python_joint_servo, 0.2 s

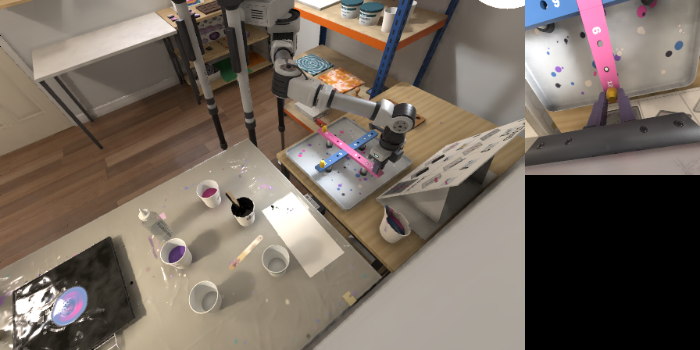R joints 66 97 -98 74 -81 84 -149, 776 -305 80, 0 1 -100, 41 91 0, 19. Torso joints 558. Base. Camera 750 -942 774, -37 48 -79, 85 51 -9
arm.servo_j([1.157, 1.690, -1.717, 1.290, -1.409, 1.464, -2.600])
arm.gripper.move(0.019)
torso.move(0.558)
base.move(0.000, 0.000, 0.000)

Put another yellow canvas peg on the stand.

arm.servo_j([1.157, 1.691, -1.717, 1.291, -1.409, 1.464, -2.596])
arm.gripper.move(0.038)
